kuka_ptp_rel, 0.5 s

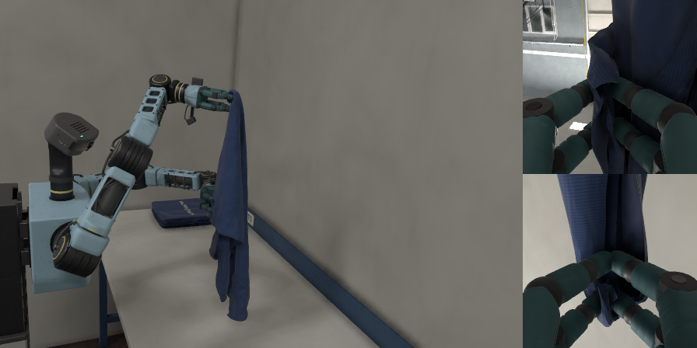R joints 151 -4 -101 51 -122 103 155, 513 -100 1571, 77 -63 -8, 63 77 1, 0, tips 19 -4 131, 19 5 132, -19 7 131, -19 -9 133. L joints 95 26 -88 77 -1 53 7, 488 -101 1252, -24 -97 0, 97 -24 -1, 0, tips 18 5 132, 19 -11 133, -19 -8 132, -19 8 132. Torso joints 712. Base. Camera -16 -1368 1750, 44 85 -27, 90 -44 9

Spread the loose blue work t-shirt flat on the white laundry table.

L: PTP_REL {A1 -0.08, A2 -0.42, A3 0.00, A4 -0.53, A5 -0.03, A6 0.11, A7 -0.07}
